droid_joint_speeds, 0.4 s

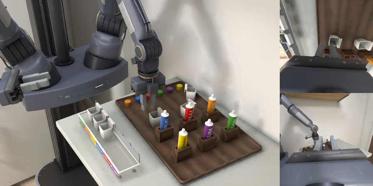R joints 1 28 -44 118 83 107 27, 418 -213 317, 42 90 15, 91 -42 0, 26. L joints -45 46 -43 107 15 41 -10, 438 120 101, -1 -1 -100, 15 99 -1, 22. Torso joints 580. Base. Camera 1215 -418 782, -70 45 -55, 55 83 -2

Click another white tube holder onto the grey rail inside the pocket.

[0.00, 0.00, 0.00, 0.00, 0.00, 0.00, 0.00, 0.77, 0.25, -0.04, -0.04, -0.01, 0.00, -0.05, -0.34, 0.80, -0.001, 0.000, 0.000, 0.000]
